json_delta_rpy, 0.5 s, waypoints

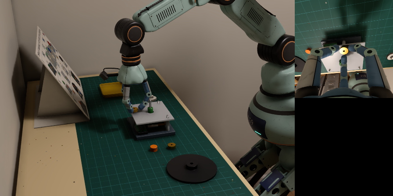R 561 138 82, -1 0 -100, -61 -79 1, 28, tips 0 -22 147, 19 11 146, -19 11 147. Base. Camera 779 1306 621, -20 -90 -40, -97 23 -3

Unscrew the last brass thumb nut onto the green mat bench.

{"arm": {"position": {"x": -0.3, "y": 0.2, "z": -7.1}, "rotation": {"roll": -0.1, "pitch": 0.0, "yaw": -23.4}, "grip": 0.03, "thumb": {"thumb_x": 0.0, "thumb_y": 13.1, "thumb_z": -3.7}, "index": {"index_x": -14.7, "index_y": -8.4, "index_z": -5.5}, "middle": {"middle_x": 15.2, "middle_y": -8.5, "middle_z": -5.8}}}
